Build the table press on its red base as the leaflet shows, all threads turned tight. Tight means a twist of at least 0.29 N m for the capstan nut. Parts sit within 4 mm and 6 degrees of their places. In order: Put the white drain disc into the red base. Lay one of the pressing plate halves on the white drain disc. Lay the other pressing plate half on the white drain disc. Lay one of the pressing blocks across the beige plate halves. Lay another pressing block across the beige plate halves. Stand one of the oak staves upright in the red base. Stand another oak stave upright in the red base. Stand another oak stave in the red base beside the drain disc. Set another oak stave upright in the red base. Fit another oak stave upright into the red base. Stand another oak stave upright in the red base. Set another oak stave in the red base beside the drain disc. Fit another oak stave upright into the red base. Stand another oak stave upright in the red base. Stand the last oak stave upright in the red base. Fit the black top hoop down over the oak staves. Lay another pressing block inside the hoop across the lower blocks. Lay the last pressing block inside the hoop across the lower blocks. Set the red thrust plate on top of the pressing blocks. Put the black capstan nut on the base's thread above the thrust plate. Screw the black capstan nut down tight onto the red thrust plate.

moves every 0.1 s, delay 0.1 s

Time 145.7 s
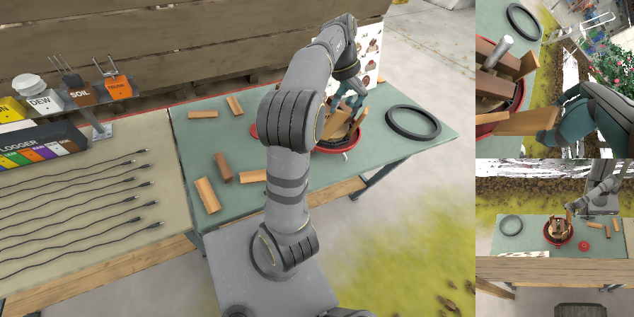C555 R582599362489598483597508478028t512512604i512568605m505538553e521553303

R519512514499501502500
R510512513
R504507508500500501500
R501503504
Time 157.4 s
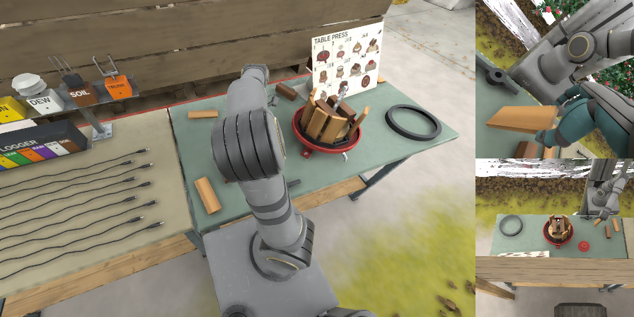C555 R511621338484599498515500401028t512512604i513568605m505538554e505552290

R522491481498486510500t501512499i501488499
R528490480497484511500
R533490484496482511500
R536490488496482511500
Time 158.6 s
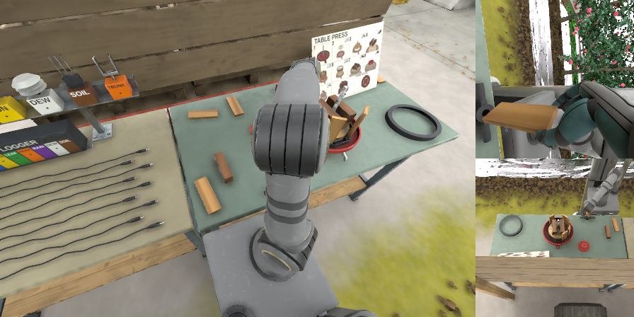C555 R546610328461585464570502429028t513512605i513568605m505538553e518549291

R543491511495479504500
R543491512496479503500
R543491514497478502500
R543491516498478501500
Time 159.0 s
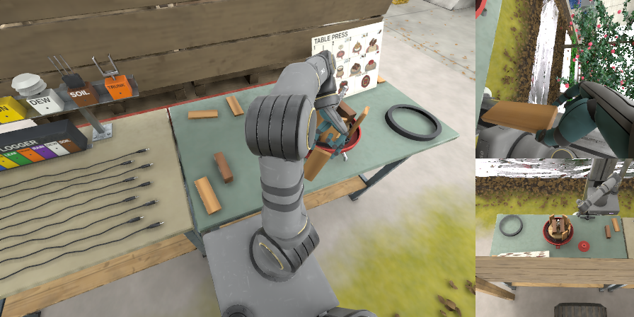C555 R562607331468580449586502450028t513512605i513568605m505538553e517552299

R543491518499477500500
R542491520500477500500
R541491521502477500500
R540492523503478500500
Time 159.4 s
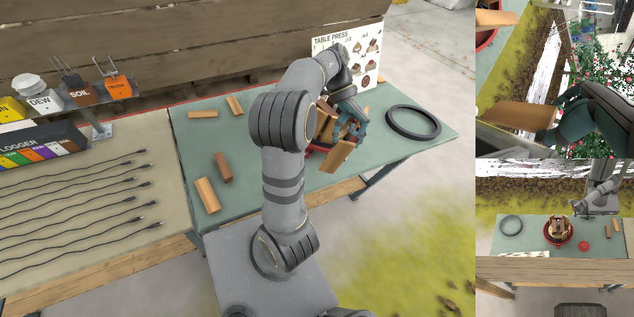C555 R579604337483578440597503475028t513512605i513568605m505538553e519554304

R538492525504478500500
R536492528505478500500
R533492531506478500500
R529493534506478500500
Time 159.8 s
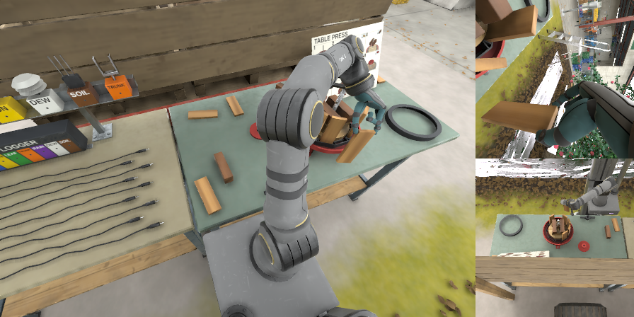C555 R593601346499580440600504503028t513512605i513568605m505538553e522555307

R522495537506479501500
R515498540506480502500
R506503538505485502500
R499508533503489501500
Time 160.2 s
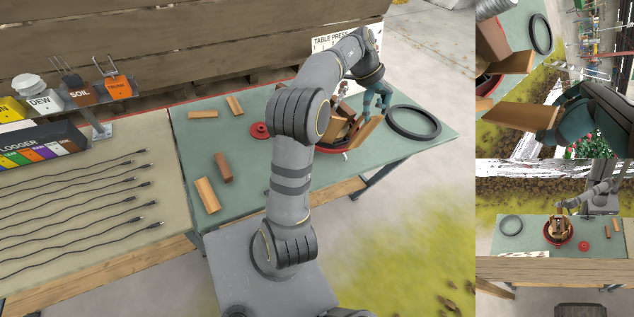C555 R603599358512584447596504529028t513512605i513568605m505538553e526557310

R495511526501494501500
R494511518
R496507510
hold
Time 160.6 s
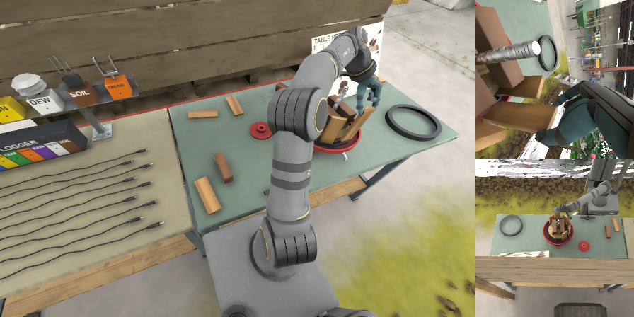C555 R602602368516585449592505538028t513512605i513568605m505538553e527560315

hold
hold
hold
hold
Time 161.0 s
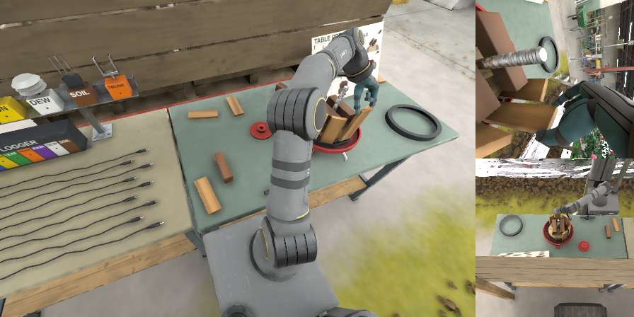C555 R602603370516585450592505538028t513512605i513568605m505538553e527561316

hold
R500499500
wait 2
R499504503500502501500
R498509505
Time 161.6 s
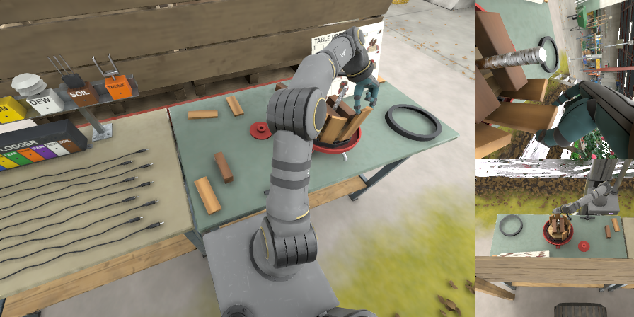C555 R602603369516585450592505538028t513512605i513568605m505538553e527561316

R498511505500502501500
R499508502499501500500
R500505501496500498500
R500503501492500496500
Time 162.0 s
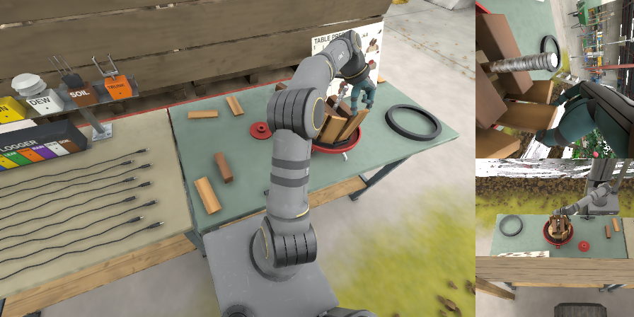C555 R601606371514585449593506536028t513512605i513568605m505538553e528562317

R501502502489500495500
R502502502489500494500
R500503501493499494500
R496504499499499494500
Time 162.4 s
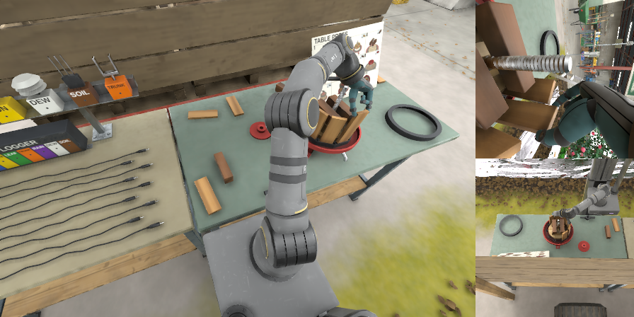C555 R602607371519578440593505535028t513512605i513568605m505538553e527566321

R493506497502500495500t503512498
R493507497504500497500
R496506498506500500500
R499505498508500502500
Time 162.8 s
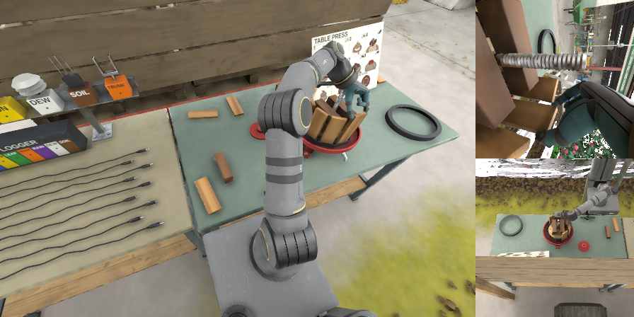C555 R600609370524576440593499536028t513512604i514568605m505538553e524565321

R500505498509500503500
R500504499508500503500
R500503500506500502500
hold
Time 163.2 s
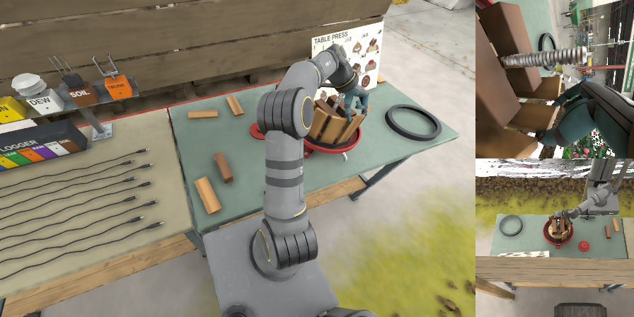C555 R599611370521583448593498536028t514512604i513568605m505538553e523562317

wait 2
Rt500509499i500491499
Rt500503500i500497500
Rt500499500i500501500
Rt500499500
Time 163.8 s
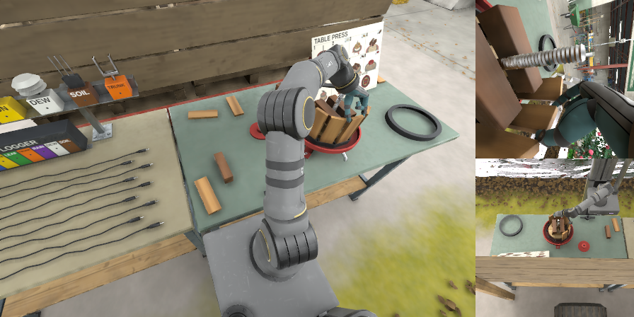C555 R599612370521584451593498536028t513512604i513568605m505538553e523562317

Rt500498500i500502500
Rt500498500i500502500
Rt500497500i500503500
hold
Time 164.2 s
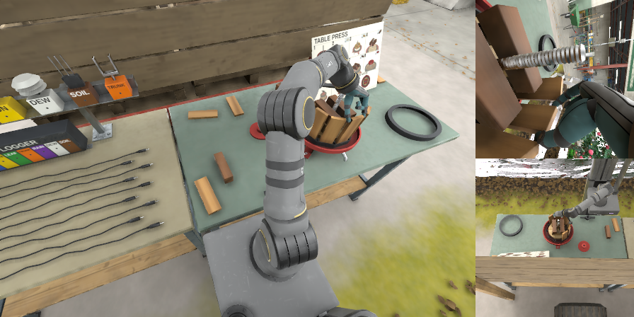C555 R599612370521584451593498536032t513509604i513570606m505538553e523562317

R500498500t501498500
R499490500
R496482499
R485477496
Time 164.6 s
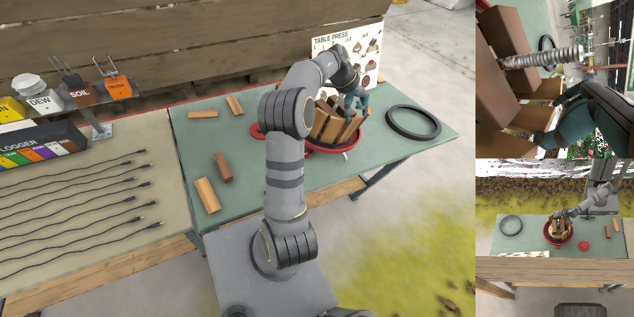C555 R599611370521584451593498536035t514507604i513572606m505538553e523561316

R470478493501499501500i500499500m500499502
R454484489502499501500t499500500m500500505
R444492487502499501500m500500505
R439502485502499501500m500500505
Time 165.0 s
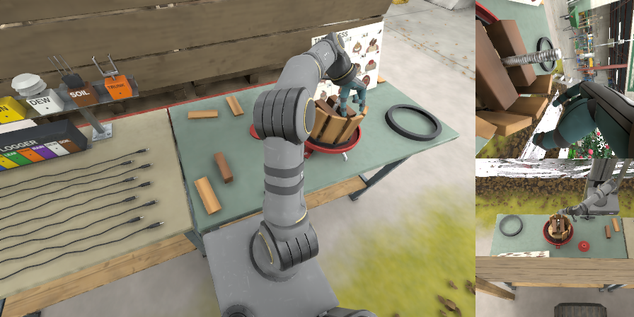C555 R590603368521585452593498537035t514507604i513572605m505537555e520556309

R439511486502499501500m500500504
R443523486502499502500m500499504
R448533487502499502500
R454542489502499502500
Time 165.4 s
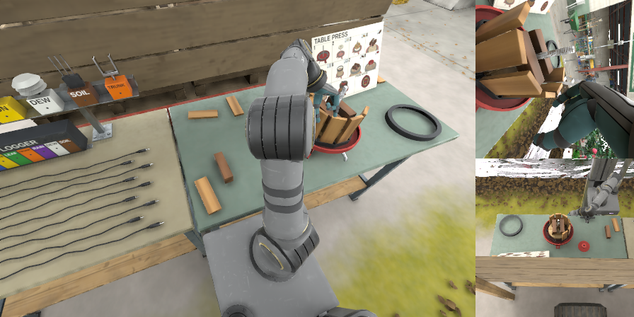C555 R568607362520587455592498538034t513507604i513571606m505537561e516550296

R460547491502499501500
R469544493502499501500
R478536495
R488521497
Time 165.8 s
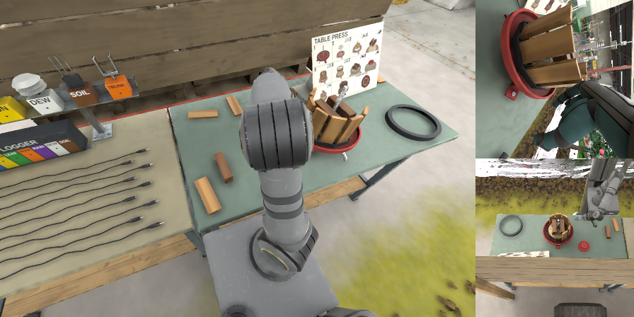C555 R553623358520588458592498540034t513507604i513571606m505536562e514550293

R495509499
hold
R500500500500500501500
hold
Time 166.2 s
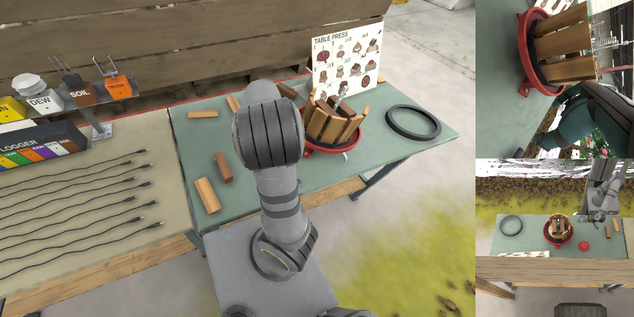C555 R550628358520589458592498540034t513507604i513571606m505536562e512551294

hold
Re496501500
R501496501e496497500
R501490501e497490500
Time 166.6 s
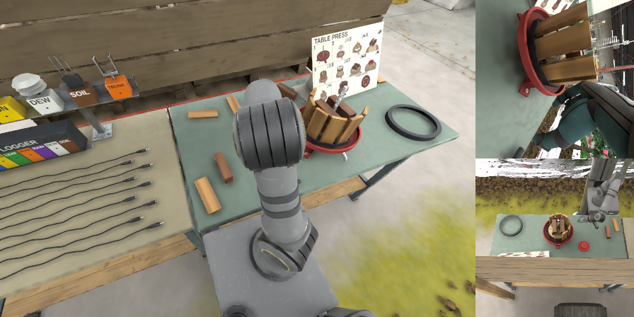C555 R550628358519589459592499540034t513507604i513571606m505536562e512551294

R501481500e500482500
R501474500e501477499
R500469500e503474498
R500472501e501474499
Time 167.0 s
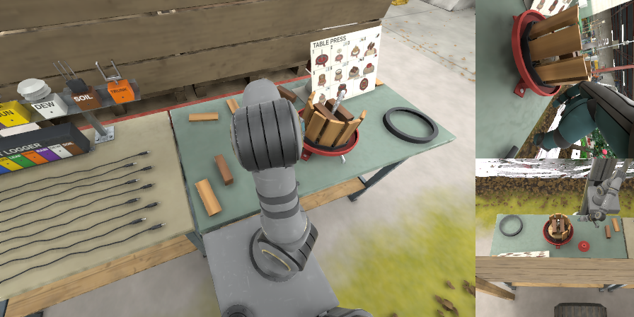C555 R550628358519589458592499540034t513507604i513571606m505536562e511551294

R500474501e500475500
R500476501e499476500
R500476500e500476500
R500477500e500476500
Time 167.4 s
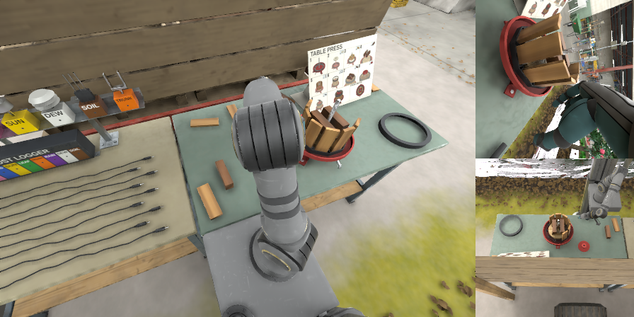C555 R550627358519589458592499540034t513507604i513571606m505536562e512551293

R500476500e500476500
R500478501e499476501
R500482501e497478503
Re497486503
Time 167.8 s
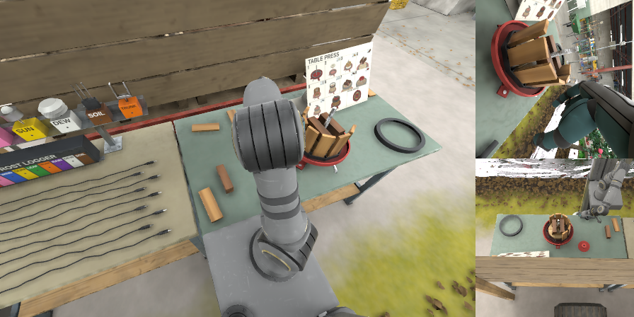C555 R550627358519589459592499540034t513507604i513571606m505536562e512551293

hold
hold
R501499500
hold
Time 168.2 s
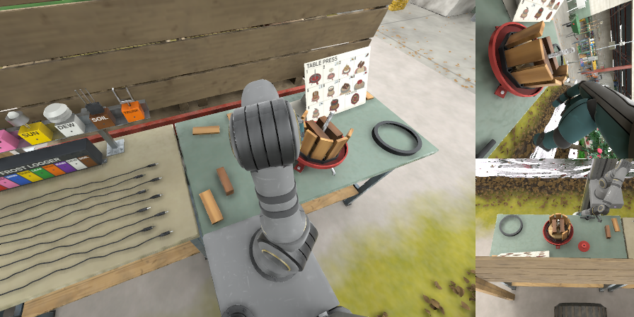C555 R549629358519589458592499540034t513507604i513571606m505536562e511551294

hold
B500499500
B500492500
B500479500
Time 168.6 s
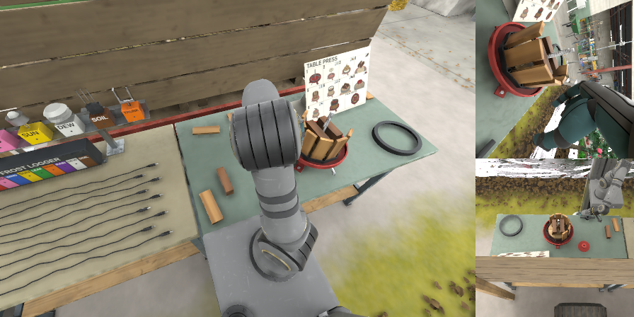C555 R550628358519589459592499540034t513507604i513571606m505536562e511551294

B500464500
B500452500
B500445500
B500445500
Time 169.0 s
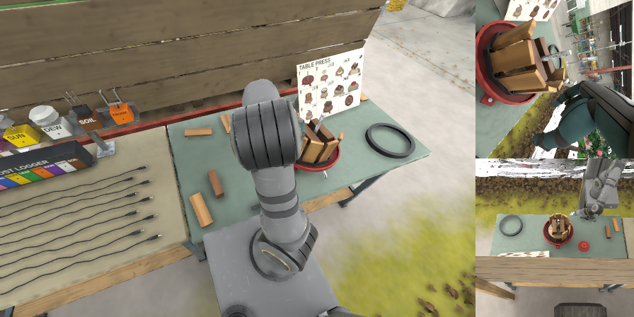C555 R550628358519589458592499540034t513507604i513571606m505536562e511551294

B500450499
B500460499
B500474500
hold
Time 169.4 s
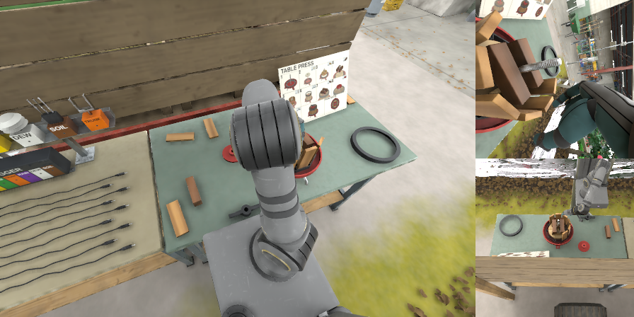C556 R549629357519589458592499540034t513507604i513571606m505536562e510551294

hold
R495500498t500499500i500501500 B500500500
R487503492501500501500t500497500i500503500
R475507484503499502500
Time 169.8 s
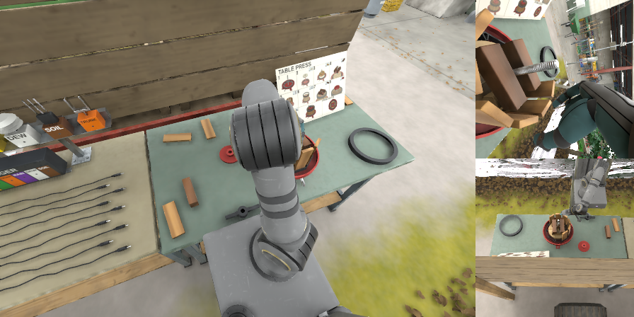C555 R550628358519589459592499540034t513507604i513571606m505536562e512551294

R460511475505499502500
R451514470506499502500
R449515468506499503500
R448516468505499503500
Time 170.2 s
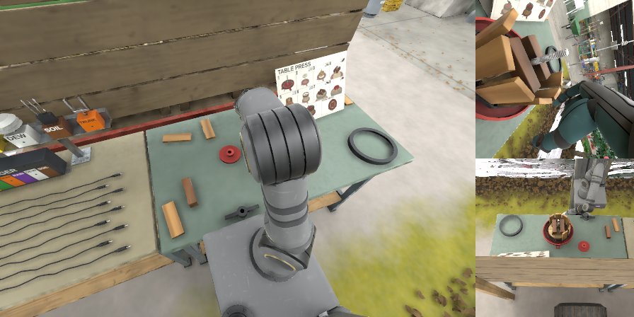C555 R537632350518592464591499541038t513504604i513574606m505536562e515548287

R448516468505499503500
R448517468505499503500
R448517468506499504500
R449518468506499504500
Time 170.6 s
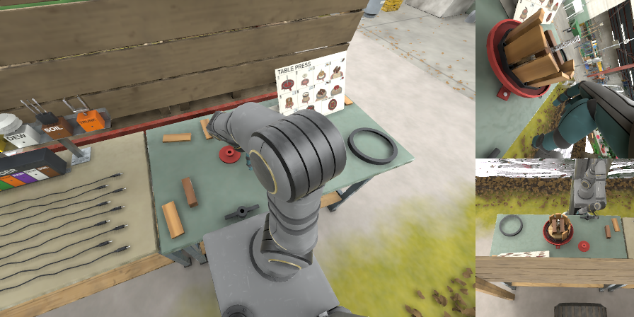C555 R517638338515594471591498542038t513504604i513574606m505536562e518547282

R449518468505500504500
R449518468505500503500
R448519468505499503500
R448520469505499504500
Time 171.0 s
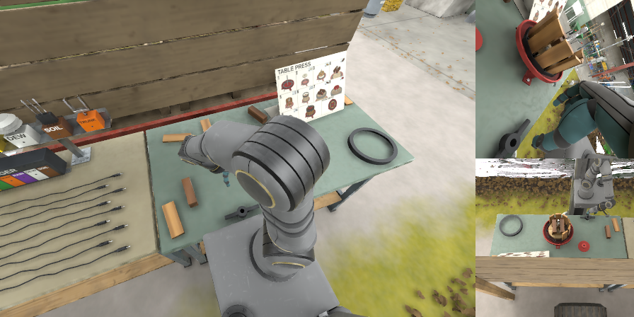C555 R499645326512597478590499543038t513504604i513574606m505536562e512548280

R449520469505499504500
R449520469505499504500e467513485
R449521469506499504500
R450522469506499504500
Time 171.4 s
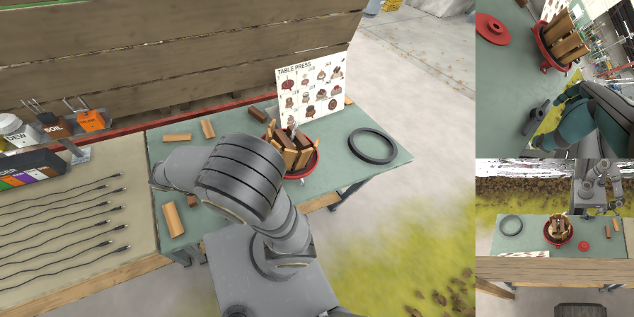C555 R480653314508599486590499544038t513504604i513574606m505536562e501551276

R451524469505499504500
R452525470505499504500
R453528471505499504500
R456530473505499504500
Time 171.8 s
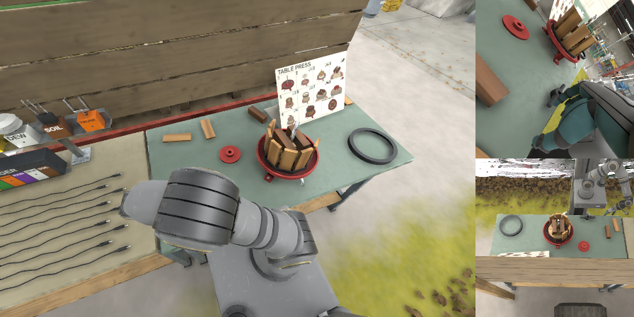C555 R461661302504600493589499546038t513504604i513574606m505536562e488559270

R464529478504499503500
R474525484503499503500
R486516492502499502500
hold
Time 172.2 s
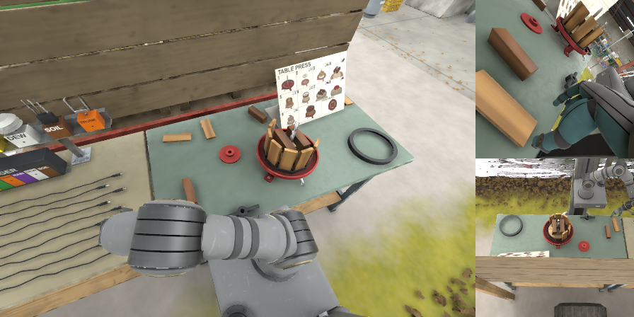C555 R447672294501600499588499547038t513504604i513574606m505536562e478570265

R499501500
hold
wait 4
R502499502
hold
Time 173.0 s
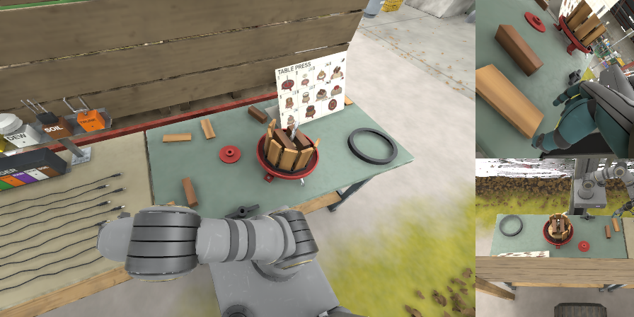C555 R445674293500600500588500547038t513504604i513574606m505536562e477571264

hold
hold
hold
R501508500
R502517500
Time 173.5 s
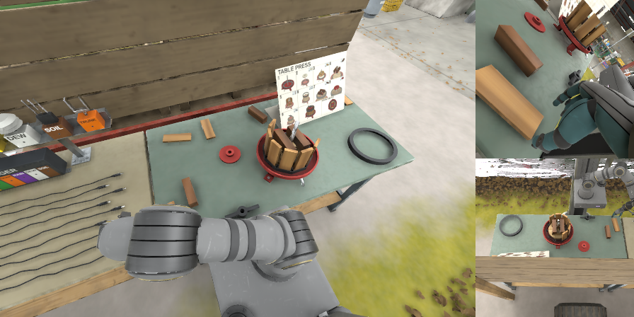C555 R446674293500600500588500547038t513504604i513574606m505536562e477571264

R502523500
R501523500
R501519500
R501514501
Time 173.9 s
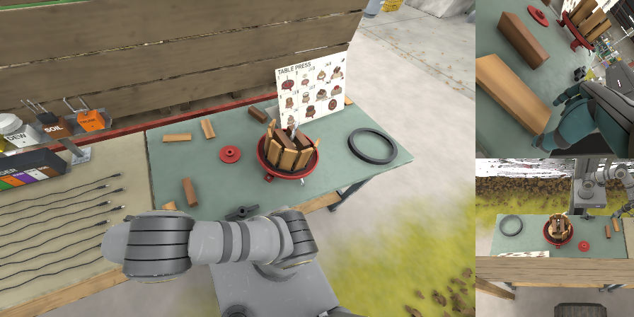C555 R446682293500600500588500547038t513504604i513574606m505536562e474575264

R501508501
hold
hold
hold
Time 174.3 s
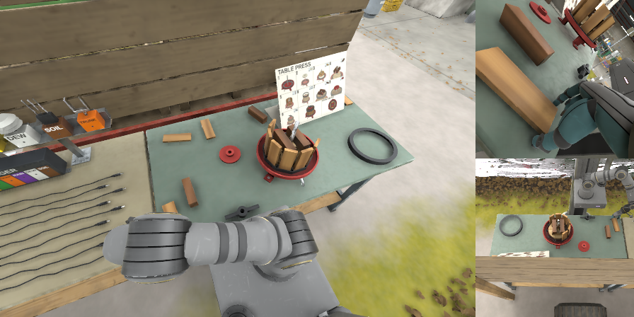C555 R446685293500600500588500547038t513504604i513574606m505536562e473578264

Rt500503500i500498500
Rt500505500i500496500
Rt500505500
Rt500504500i500496500
Rt500504500i500495500
Rt500504500
Rt500499500i500499500
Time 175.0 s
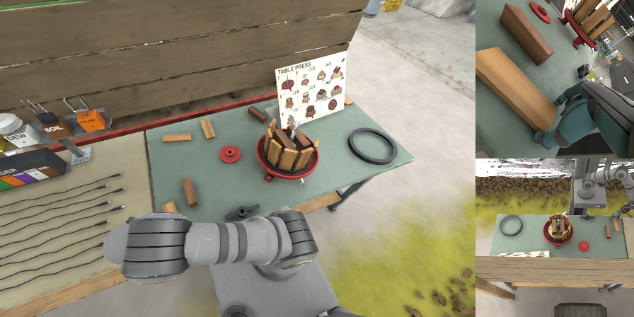C555 R446685293500600500588500547030t513509605i513568606m505536562e473578264

Rt500503500i500497500
R500497501t500507499i500493499m500500497
R500487502501500500500i500494499
R499473504t500508499i500493499
R498456506502500501500m500500497
R496444509503500502500
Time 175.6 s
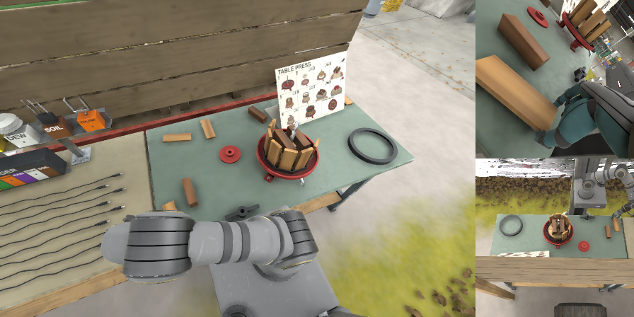C555 R446679293500600501588500547028t513511604i513567605m505536559e474575264

R496437510503500502500m500500497
R496437511503500501500
R496445509503500501500
R497457507m500501498
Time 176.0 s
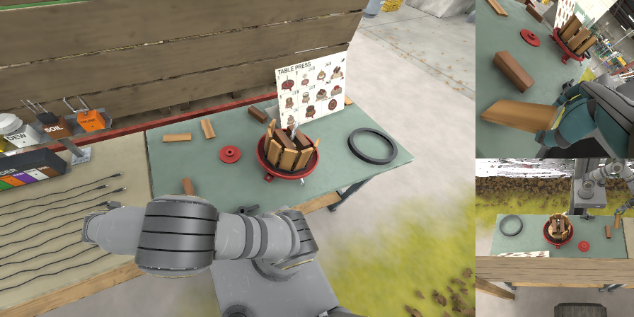C555 R444657297497600505588500547028t513511604i513567605m505536556e483564265

R498474504
hold
hold
hold
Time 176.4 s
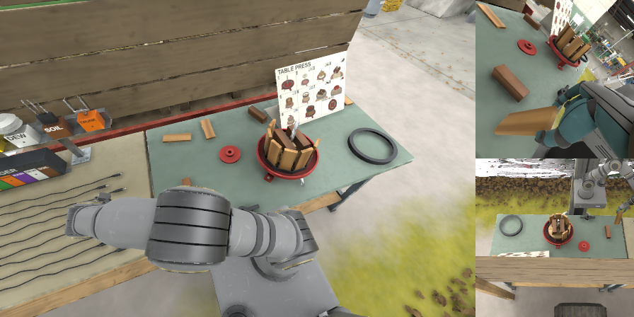C555 R443648298497600506588500547028t513511604i513567605m505537555e488560266

hold
R505492515t500510499i501489499m500500499
R509483530498501500500t500511499i501488499
R514475544497501500500t500512499
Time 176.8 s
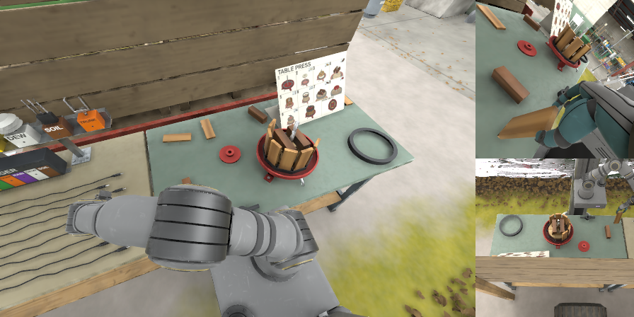C555 R444646301497600506588500547028t512511604i513567605m505537554e488560266

R517473550496501499500t501512499m500500499
R520473553496501499500
R522474555496501499500
R524476555496500499500
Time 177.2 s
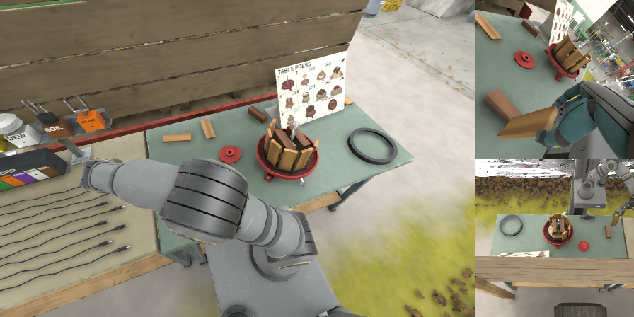C555 R450637318498600501589501546028t512511604i513567605m505537553e492556273

R526478555497500499500
R528480554497500499500
R531483554497501500500
R533485553496501500500
